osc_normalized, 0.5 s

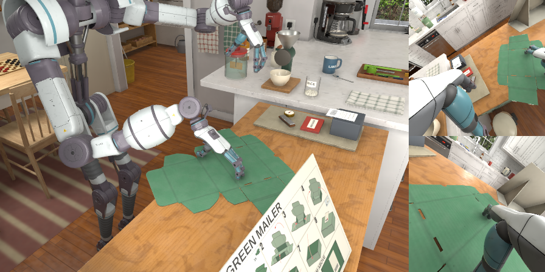R 705 -72 -3, 1 -2 -100, 97 -24 2, 119, tips 21 -45 129, 30 160 130, 6 161 131. L 632 298 292, -34 1 -94, -94 0 34, 119, tips 22 14 152, 30 -130 154, 6 -130 154. Base. Camera 1133 -930 725, -42 74 -52, 87 48 -2

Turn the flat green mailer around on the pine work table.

[0.038, -0.078, 0.001, -0.008, -0.005, 0.368, -1.00, 0.000, 0.000, 0.000, 0.000, 0.000, 0.000, -0.006, 0.002, 0.000, 0.000, 0.000, 0.000, 0.000, 0.000, 0.000, -1.00, 0.000, 0.000, 0.000, 0.000, 0.000, 0.000, 0.000, 0.000, 0.000, 0.000, 0.000, 0.000]
